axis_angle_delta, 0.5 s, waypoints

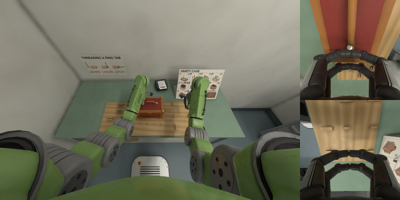R 516 -299 187, 0 0 -100, 100 1 0, 0, tips 19 -9 129, 18 5 129, -18 6 129, -18 -7 129. L 563 81 158, 0 12 -99, -100 -1 0, 0, tips 18 6 129, 18 -4 129, -18 -5 130, -18 6 130. Base. Head 0 56. Camera 107 -1 876, 56 0 -83, 0 -100 0

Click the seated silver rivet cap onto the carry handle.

right position: -0.1 0.0 0.1; rotation: 0.85 -0.42 -0.31 0.1; gripper: 0.0; thumb: 0.0 1.1 -0.7; index: 0.0 -1.5 -1.1; middle: 0.0 -1.5 -1.1; ring: 0.0 1.5 -1.1
left position: -0.1 -0.1 -0.9; rotation: 0.77 0.01 0.64 0.8; thumb: 0.0 -0.7 -0.4; index: 0.0 1.1 -0.7; middle: 0.0 1.4 -0.9; ring: 0.0 -1.4 -0.8
base: 0.0 0.0 0.0
head: 0.2 0.0
